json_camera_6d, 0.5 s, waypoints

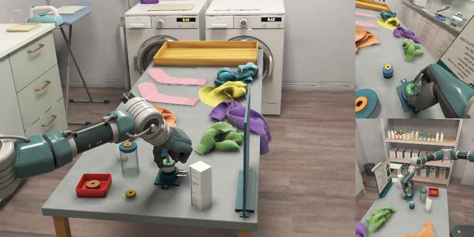R -24 109 1168, -14 75 65, 84 -25 47, 17, tips 15 24 124, 15 69 125, 7 45 62, -10 42 56, -22 42 51. Base. Camera 629, -5 -91 -41
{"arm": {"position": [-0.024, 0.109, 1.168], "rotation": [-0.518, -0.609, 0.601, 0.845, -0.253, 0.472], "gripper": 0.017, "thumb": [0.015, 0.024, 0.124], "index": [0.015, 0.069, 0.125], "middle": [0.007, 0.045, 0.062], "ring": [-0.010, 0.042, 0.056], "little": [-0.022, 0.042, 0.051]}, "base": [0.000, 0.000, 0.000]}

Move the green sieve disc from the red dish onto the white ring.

{"arm": {"position": [-0.024, 0.106, 1.167], "rotation": [-0.518, -0.609, 0.601, 0.844, -0.252, 0.473], "gripper": 0.022, "thumb": [0.015, 0.021, 0.124], "index": [0.015, 0.072, 0.125], "middle": [0.007, 0.045, 0.062], "ring": [-0.010, 0.041, 0.056], "little": [-0.022, 0.042, 0.051]}, "base": [0.000, 0.000, 0.000]}
